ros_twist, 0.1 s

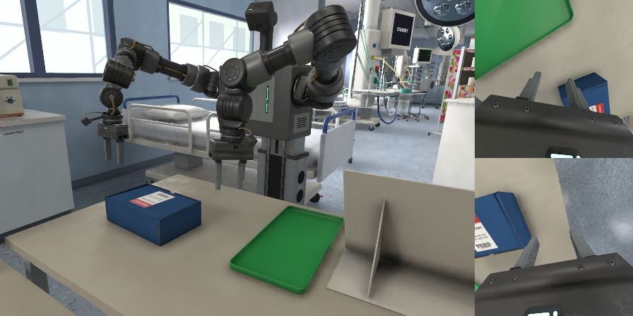R 589 -232 162, 4 0 -100, 7 -100 0, 61. L 514 233 163, 9 0 -100, 86 -51 8, 50. Base. Camera 1108 770 459, -73 -63 -27, -65 76 2

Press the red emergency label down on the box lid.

finished: true
